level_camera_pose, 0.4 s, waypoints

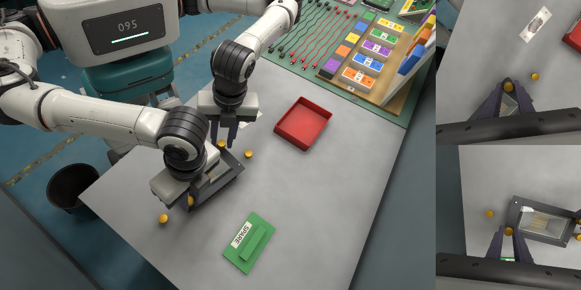R -28 538 199, 0 100 0, 67 0 74, 21. L 49 538 361, 0 100 0, 100 0 2, 30. Base. Camera 613, 6 84 55, 100 -7 0
R493634300500600500567500574021 L512635340500600500600500502030 B500500500

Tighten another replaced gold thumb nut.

R493634300499600500600501491000 L512635340500600500560500580030
